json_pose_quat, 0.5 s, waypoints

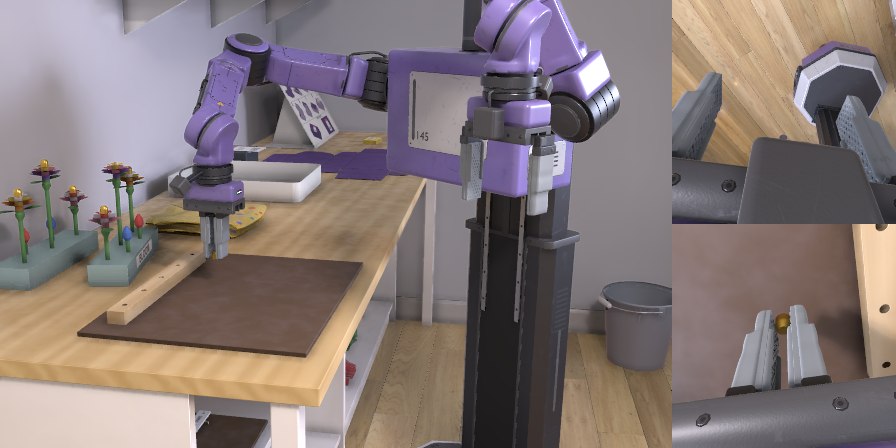R 544 -152 73, 1 0 -100, 52 -85 0, 12. L 455 402 254, 0 0 -100, 0 -100 0, 94. Base. Camera 1256 1040 484, -62 -75 -26, -77 64 0
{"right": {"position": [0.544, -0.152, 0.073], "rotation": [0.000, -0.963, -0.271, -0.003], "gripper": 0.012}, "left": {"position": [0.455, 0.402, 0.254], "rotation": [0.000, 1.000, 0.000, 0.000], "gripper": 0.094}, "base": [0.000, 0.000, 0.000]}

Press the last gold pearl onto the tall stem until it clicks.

{"right": {"position": [0.580, -0.310, 0.202], "rotation": [0.000, -0.963, -0.271, -0.001], "gripper": 0.007}, "left": {"position": [0.456, 0.401, 0.254]}}
